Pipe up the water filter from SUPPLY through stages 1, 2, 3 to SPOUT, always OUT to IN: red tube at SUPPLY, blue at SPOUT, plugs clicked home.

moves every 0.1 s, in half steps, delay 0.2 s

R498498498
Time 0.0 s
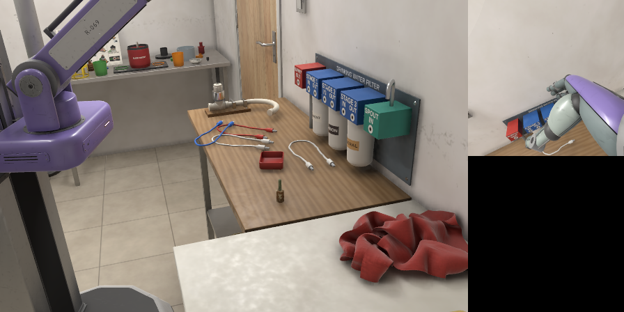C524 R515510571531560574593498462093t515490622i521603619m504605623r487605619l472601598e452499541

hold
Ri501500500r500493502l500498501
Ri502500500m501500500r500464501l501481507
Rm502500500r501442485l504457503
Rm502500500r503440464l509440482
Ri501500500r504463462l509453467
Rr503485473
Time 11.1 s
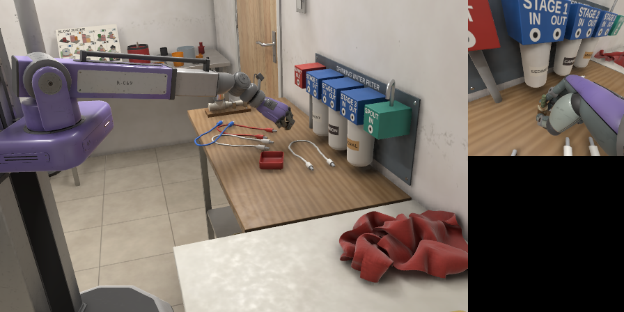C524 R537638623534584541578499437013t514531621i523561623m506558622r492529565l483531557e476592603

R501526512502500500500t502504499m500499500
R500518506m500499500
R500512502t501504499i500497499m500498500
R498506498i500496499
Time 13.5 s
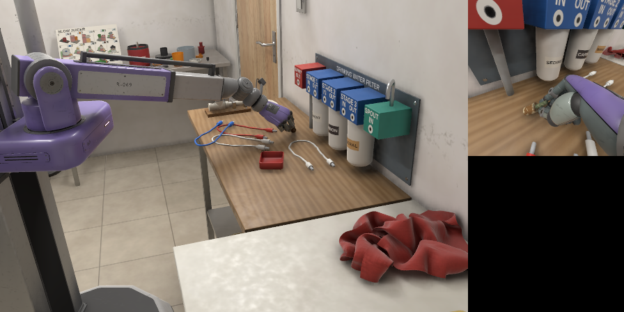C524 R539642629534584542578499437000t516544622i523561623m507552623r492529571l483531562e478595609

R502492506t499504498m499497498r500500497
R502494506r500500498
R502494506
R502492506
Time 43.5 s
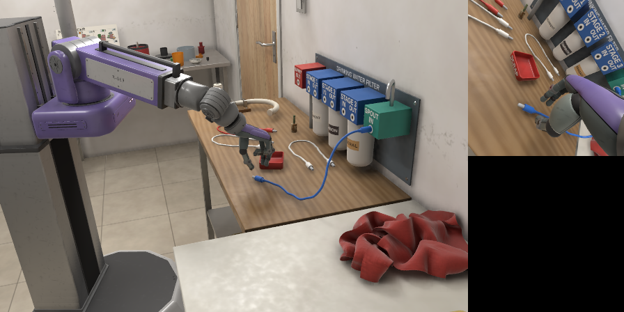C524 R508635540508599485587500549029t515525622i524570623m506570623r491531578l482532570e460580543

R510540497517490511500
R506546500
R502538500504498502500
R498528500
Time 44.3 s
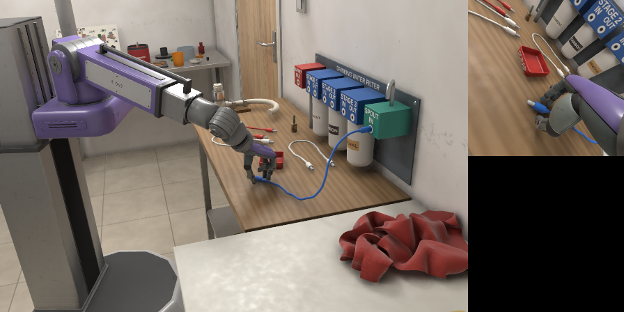C524 R509647540503600497584500554029t515525622i524570623m506570623r491531578l482532570e466590537

R500498500
hold
Rt500501500i500498500m500498500
Rt500504500i500495500m500495500
Ri500495500m500495500
Rt500504500i500495500m500495500
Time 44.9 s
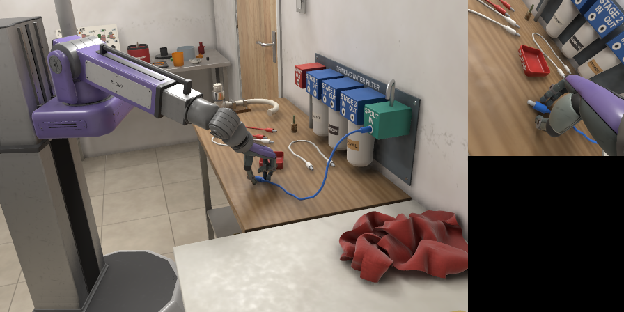C524 R509647540503600496584500554026t515527622i524567623m506568623r491531578l482532570e466590537

Rt500504500i500495499m500495500
Rt500504500i500495499m500495500
Rt500504500m500495500
Rt500504500m500495500
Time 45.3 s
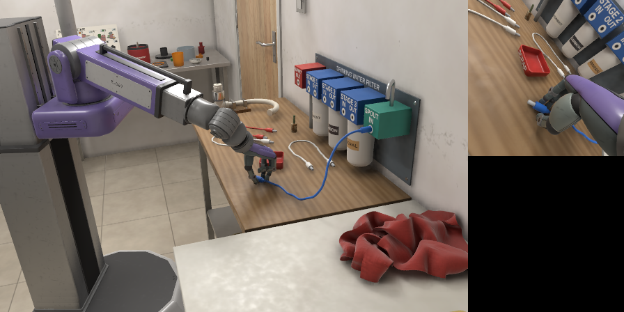C524 R509647540503600496584500554014t515532622i524561622m506561623r491531578l482532570e466590537

Rt500499500i500504501
Rt501508497i499500500m500496498r500500498l500500499
Rt502516494i499495499m499493496r500499496l501499497
Rt502519493i499492498m499492496l502499496
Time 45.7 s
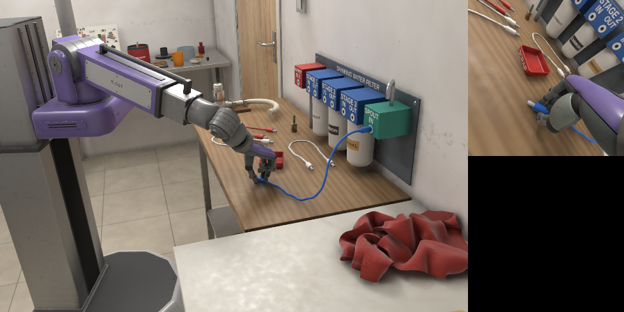C524 R509647540503600496584500554013t515532622i524562623m507558624r491531578l482532570e466590537

Rt501514495i499494498r500499496l502499496
Rt501514495r500499496l502500496
Rr500499496l501499496
Rt501515494i499493498r500499496l501499496
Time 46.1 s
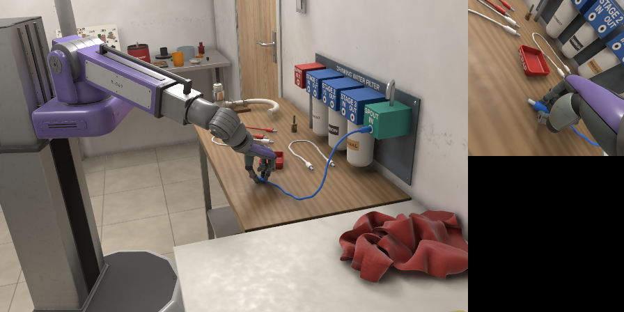C524 R509647540503600496584500554009t516535621i523561622m506558623r492530574l483531565e466590537

Ri499493499m500491496r500499496l500499496
Rt501516494r500499496
Ri499492498r500499496l500500498
Rt501517494m499490496r500499496l501501498
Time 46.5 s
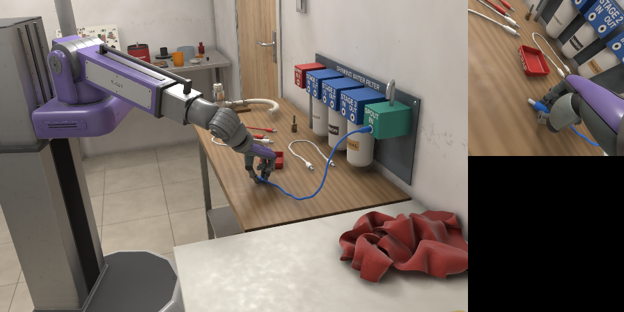C524 R509647540503600496584500554009t516535621i523561623m507558623r492529569l483530559e466590537

Rt501518493i499492498m499489496r500500496
Rl500501499
Ri498491498m498489495r500500497
Rt502520492i498490497m498488494r500500497
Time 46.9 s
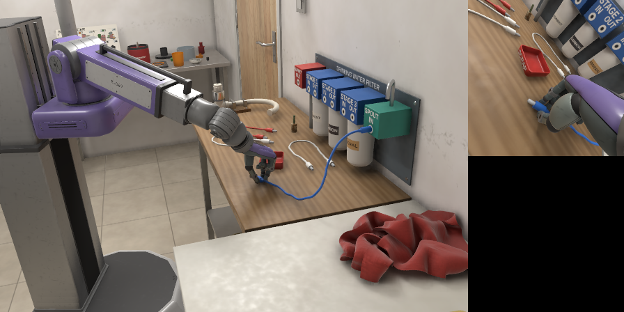C524 R509647540503600496584500554009t516535622i524561623m507558624r492528566l484531557e466590537

R500496500
R510486497500502500500t502521491m500488494r500501498
R520476496500504498500i499490497
R528466496503516492500
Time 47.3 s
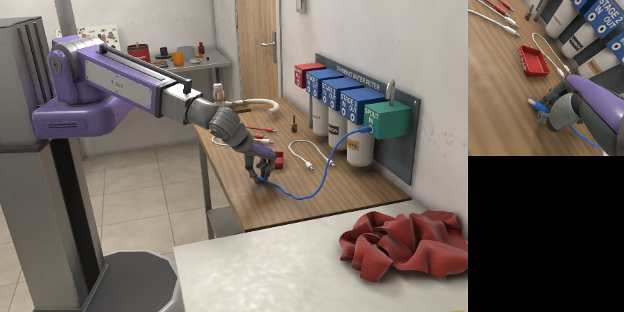C524 R509647540502600496584500554009t516535622i523560622m506558623r492528564l483531556e466590537

R530462494507530485500
R530462494512538479500
R530464496516542473500
R530466496518544468500
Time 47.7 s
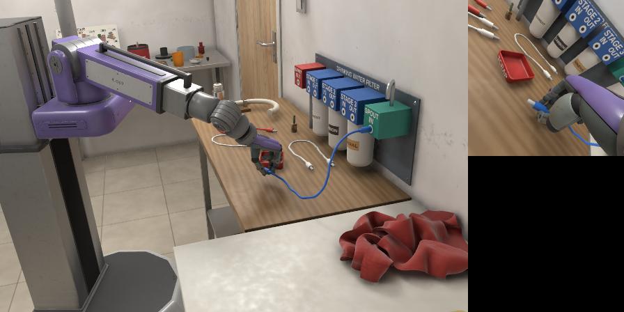C524 R517639539511599500592489537009t516535622i524560622m507558623r492529564l483531556e466586538

R530470496520544470500
R530472496524546474500
R530476498524548478500
R530476500525550486500
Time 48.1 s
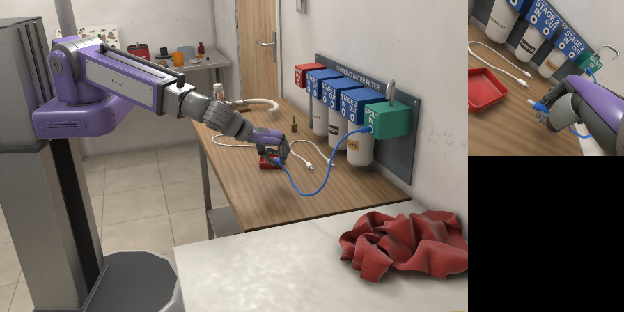C524 R524632538533594507594467502009t516535622i524560622m507558623r492529564l483531556e461587543

R532476501526550494500
R532476501524550500500
R530478504520548504500
R529478506519548507500
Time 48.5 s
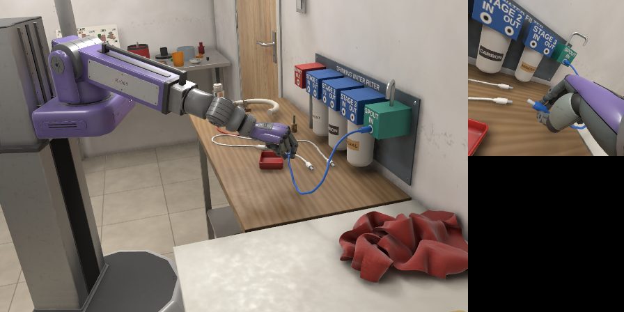C524 R531627538541591511586466463009t516535622i524560622m507558623r492529564l483531556e464586550

R528476504519548509500
R528478504517548515500
R528476502514550521500
R526474502510550527500
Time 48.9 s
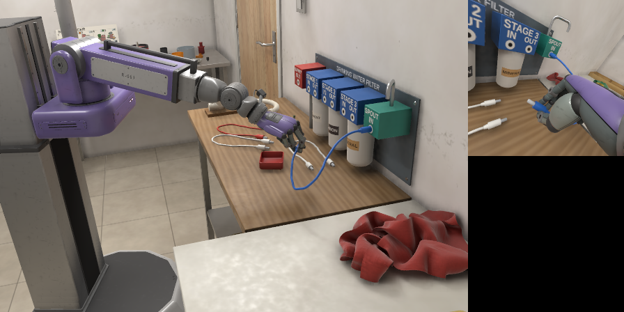C524 R538623540537592510570479431009t516535622i524560622m507558623r492529564l483531556e474579559

R526474502506550530500
R526476504505550532500
R525476506501548534500
R523476506499544532500
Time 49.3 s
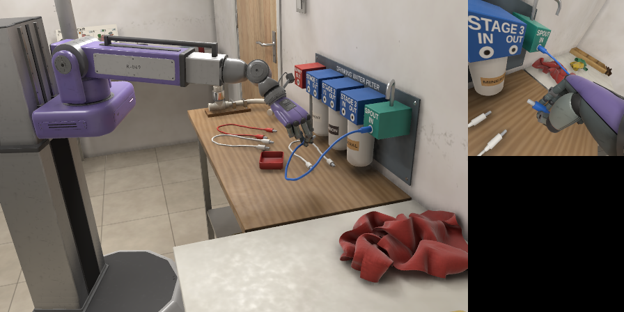C524 R543618540521598504543495410009t516535622i524560622m507558623r492529564l483531556e493569567

R518476505498540526500
R512482503500532520500
R508486503499522512500
R504490500498512506500
